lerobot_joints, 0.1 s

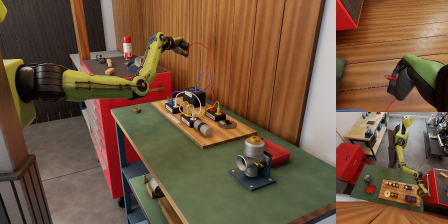R joints 57 50 67 -61 -25, 590 -706 284, 5 -82 -57, 92 -18 34, 1, tips 18 36 105, 18 58 107, 6 45 62, -11 43 55. Torso joints 608. Base. Camera -770 -502 518, 92 -5 -38, -7 -100 -3
{"j1.pos": 57.4, "j2.pos": 50.2, "j3.pos": 67.1, "j4.pos": -60.9, "j5.pos": -24.9, "grip.pos": 1, "thumb_x.pos": 17.7, "thumb_y.pos": 36.3, "thumb_z.pos": 105.2, "index_x.pos": 18.3, "index_y.pos": 58.5, "index_z.pos": 107.4, "middle_x.pos": 6.3, "middle_y.pos": 45.4, "middle_z.pos": 62.5, "ring_x.pos": -10.5, "ring_y.pos": 43.3, "ring_z.pos": 55.4, "t1.pos": 607.6, "forward.pos": 0.0, "left.pos": 0.0, "turn_left.pos": 0.0}

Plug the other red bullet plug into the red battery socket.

{"j1.pos": 55.6, "j2.pos": 49.8, "j3.pos": 64.9, "j4.pos": -57.7, "j5.pos": -33.8, "grip.pos": 0, "thumb_x.pos": 18.7, "thumb_y.pos": 41.1, "thumb_z.pos": 102.8, "index_x.pos": 18.9, "index_y.pos": 53.7, "index_z.pos": 104.7, "middle_x.pos": 6.3, "middle_y.pos": 45.4, "middle_z.pos": 62.4, "ring_x.pos": -10.5, "ring_y.pos": 43.4, "ring_z.pos": 55.3, "t1.pos": 607.5, "forward.pos": 0.0, "left.pos": 0.0, "turn_left.pos": 0.0}
